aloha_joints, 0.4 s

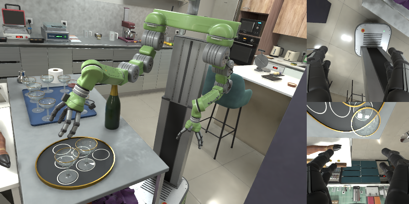R joints -6 41 31 37 135 99 86, 778 -180 258, 47 -19 -86, 38 93 0, 105, tips 19 -60 147, 18 60 147, -18 60 147, -18 -60 147. L joints -11 -61 13 131 149 100 -109, 133 188 5, 0 0 -100, 0 -100 0, 126, tips 18 74 147, 18 -74 147, -18 -74 147, -18 74 147. Torso joints 827. Base. Camera 1249 435 744, -82 -40 -42, -49 86 14
[-0.198, -1.056, 0.224, 2.286, 2.603, 1.748, -1.911, 1.00, 0.018, 0.074, 0.147, 0.018, -0.074, 0.147, -0.018, -0.074, 0.147, -0.018, 0.074, 0.147, -0.111, 0.724, 0.537, 0.653, 2.365, 1.732, 1.508, 0.83, 0.019, -0.060, 0.147, 0.018, 0.060, 0.147, -0.018, 0.060, 0.147, -0.018, -0.060, 0.147, 0.827, 0.000, 0.000, 0.000]

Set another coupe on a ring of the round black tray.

[-0.199, -1.057, 0.224, 2.286, 2.603, 1.748, -1.910, 1.00, 0.018, 0.074, 0.147, 0.018, -0.074, 0.147, -0.018, -0.074, 0.147, -0.018, 0.074, 0.147, 0.014, 0.732, 0.653, 0.659, 2.294, 1.910, 1.374, 0.83, 0.019, -0.061, 0.147, 0.018, 0.060, 0.147, -0.018, 0.061, 0.147, -0.018, -0.060, 0.147, 0.826, 0.000, 0.000, 0.000]
